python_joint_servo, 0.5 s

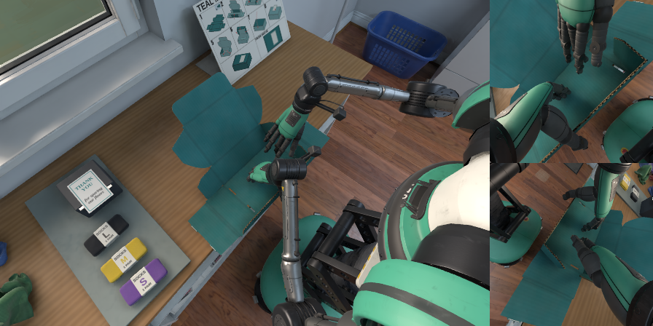R joints 33 40 -39 111 59 -92 -37, 400 -154 847, -4 -36 -93, 12 92 -36, 14, tips 56 104 74, 26 143 97, 5 123 125, -17 145 97, -40 123 85. L joints 15 15 -41 117 9 -97 31, 357 24 814, -29 7 -95, -92 24 30, 96, tips 15 10 123, 21 -106 124, 4 -104 125, -13 -107 122, -28 -105 102. Torso joints 283. Base. Camera 248 318 1545, 27 -37 -89, -77 -64 3
right.servo_j([0.574, 0.692, -0.686, 1.930, 1.023, -1.597, -0.648])
right.gripper.move(0.014)
right.move_thumb(0.056, 0.104, 0.074)
right.move_index(0.026, 0.143, 0.097)
right.move_middle(0.005, 0.123, 0.125)
right.move_ring(-0.017, 0.145, 0.097)
right.move_little(-0.040, 0.123, 0.085)
left.servo_j([0.265, 0.258, -0.722, 2.039, 0.155, -1.692, 0.538])
left.gripper.move(0.096)
left.move_thumb(0.015, 0.010, 0.123)
left.move_index(0.021, -0.106, 0.124)
left.move_middle(0.004, -0.104, 0.125)
left.move_ring(-0.013, -0.107, 0.122)
left.move_little(-0.028, -0.105, 0.102)
torso.move(0.283)
base.move(0.000, 0.000, 0.000)

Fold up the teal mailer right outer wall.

right.servo_j([0.371, 0.912, -0.393, 2.092, 1.240, -1.528, -0.641])
right.gripper.move(0.028)
right.move_thumb(0.055, 0.104, 0.074)
right.move_middle(0.005, 0.152, 0.104)
right.move_ring(-0.017, 0.144, 0.097)
right.move_little(-0.040, 0.122, 0.086)
left.servo_j([0.264, 0.250, -0.719, 1.998, 0.186, -1.699, 0.524])
left.move_thumb(0.015, 0.007, 0.124)
left.move_middle(0.006, -0.104, 0.127)
left.move_ring(-0.012, -0.107, 0.122)
torso.move(0.282)
base.move(0.000, 0.000, 0.001)
